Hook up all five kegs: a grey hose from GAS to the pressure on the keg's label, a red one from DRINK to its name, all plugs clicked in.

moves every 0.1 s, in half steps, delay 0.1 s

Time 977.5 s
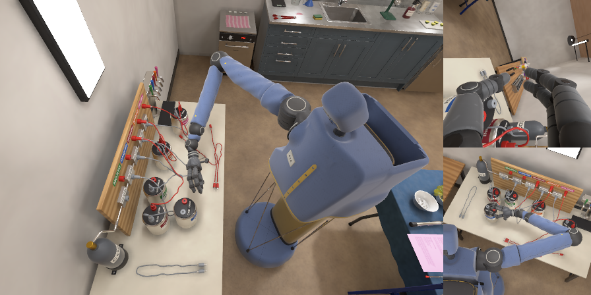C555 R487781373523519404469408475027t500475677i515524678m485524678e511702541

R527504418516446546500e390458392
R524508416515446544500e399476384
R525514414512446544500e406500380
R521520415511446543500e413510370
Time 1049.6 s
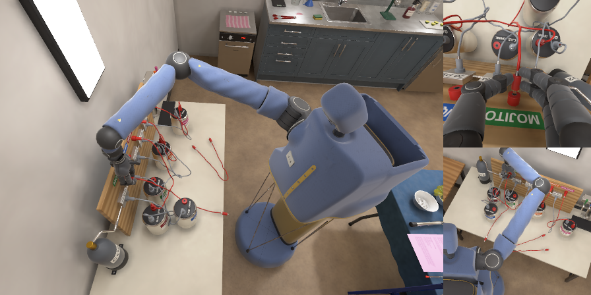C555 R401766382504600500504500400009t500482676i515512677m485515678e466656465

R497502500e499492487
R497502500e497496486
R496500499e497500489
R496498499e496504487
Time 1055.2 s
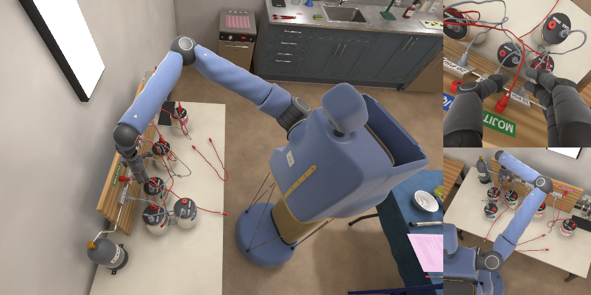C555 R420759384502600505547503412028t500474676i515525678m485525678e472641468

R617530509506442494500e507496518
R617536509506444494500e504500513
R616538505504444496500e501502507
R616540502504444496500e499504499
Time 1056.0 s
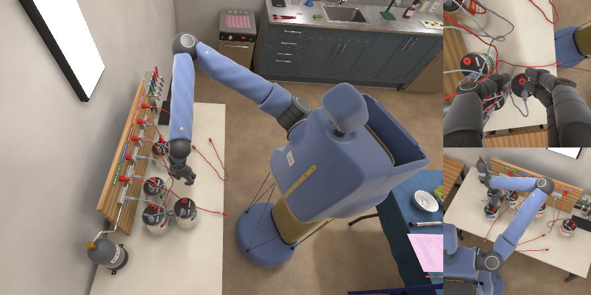C555 R468775386498599514597505477028t500474676i515525678m485525678e474639470

R609548483503448497500e480516447
R606552480504448496500e474526433
R604558480504446496500e472538425
R597564479503446497500e470548417
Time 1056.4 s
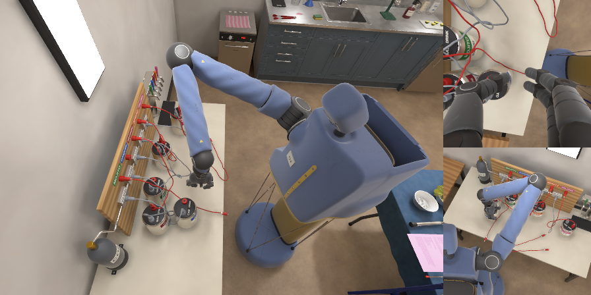C555 R488785383495599516599504511028t500474676i515525678m485525678e469642457

R592572477503448497500e469560408
R585580476503448497500e469572402
R580584476501446496500e475584405
R573590474500446497500e480594405
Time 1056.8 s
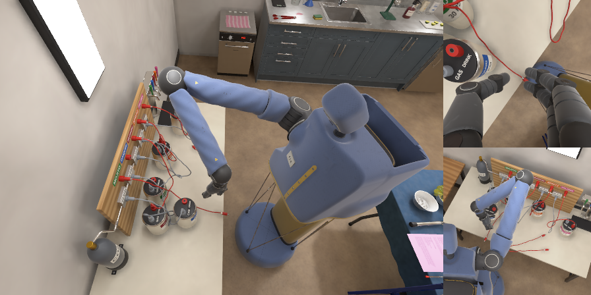C555 R509804378490598515585501553028t500474676i515524678m485525678e463654434

R567594477501446499500
R563596481500446500500
R557596484499446499500
R547590485497448500500e499604450
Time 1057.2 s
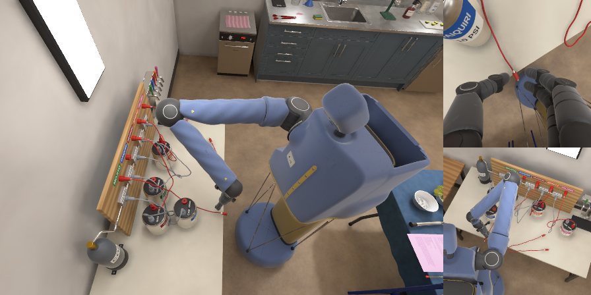C555 R522824373485598511557499582028t500474676i515524678m485525678e460675412

R540584489499450501500e503598463
R531574492499456501500e503612506
R523564495499462501500e501608533
R514554497497468503500e501584535
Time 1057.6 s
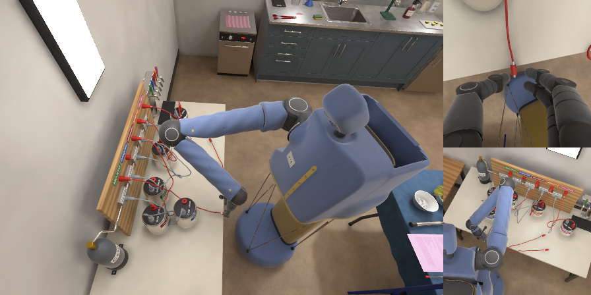C555 R530842371482598505525499597028t500474676i515524678m485525678e461698404

R509540497497474503500e501564538
R507522499499484501500e499542537
hold
hold
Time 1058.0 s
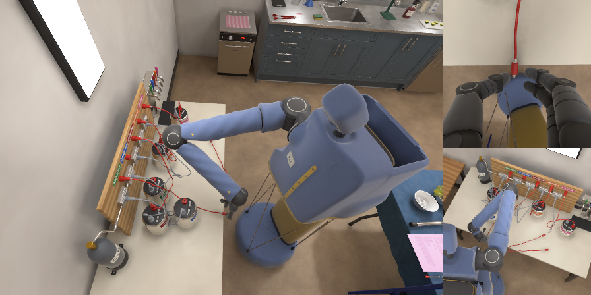C555 R531850371481598502508500600028t500474676i515524678m485525678e461713409

hold
R493510496500502500500
R482524493500504500500
R478530491500506500500e499534551
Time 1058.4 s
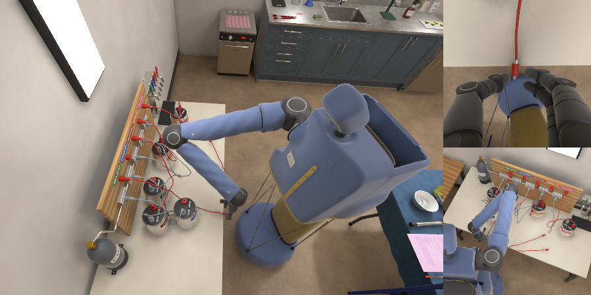C555 R530851370481598502509500600028t500474676i515524678m485525678e461713410

R480528494500506500500e503550564
R487526498e503542552
R493524498e504528533
R497520497
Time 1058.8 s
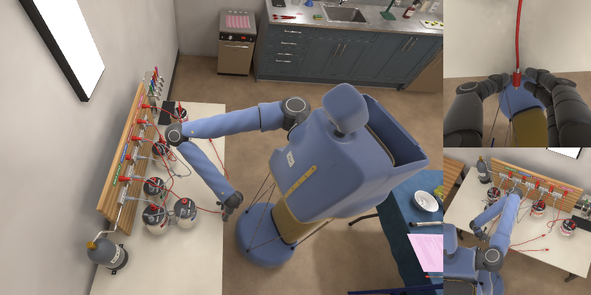C555 R525858370481598503513500599028t500474676i515524678m485525678e461722419

R500516497
R501508499
hold
hold
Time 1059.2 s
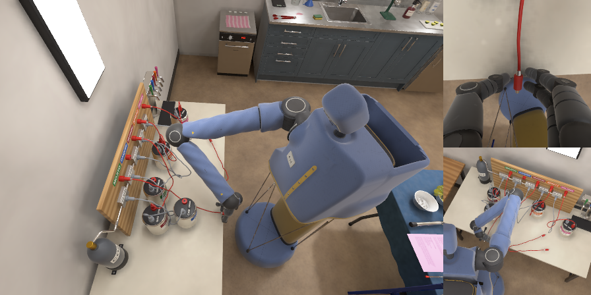C555 R525861369481598502512500599027t500475676i515524678m485525678e462724421

R503500503t500504501i500495500m500495500
R503500506
Ri500494500m500495500
Rt500506500i500494500m500495500
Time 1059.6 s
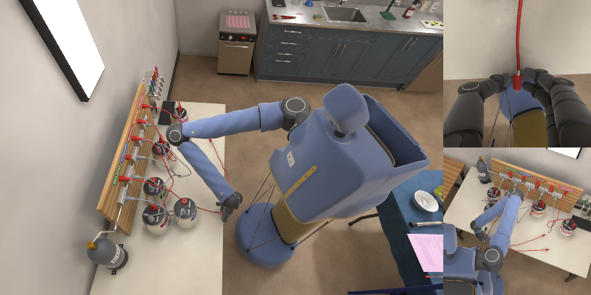C555 R525861370481598502512501599022t500476677i515521678m485521678e462724422

Rt500506500i500495500m500495500
Rt500506500i500494500m500494500
Rt500501500i500494500m500499500
Rt500501499i500494499
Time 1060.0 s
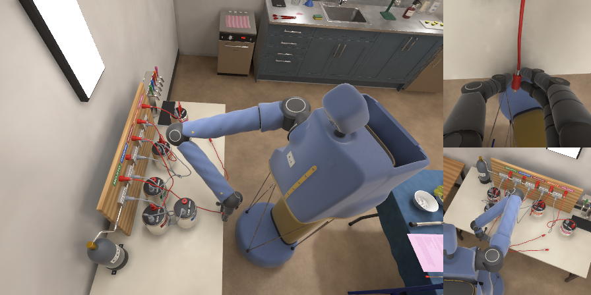C555 R525861370481598501512501599013t500480678i515514679m485517679e462724422

Rt500508497i500496498m500494498
Rt500518493i500491495m500486495
R501500501501500501500t500526489i500483492m500480492
R501498501t500528487i500481491m500479491
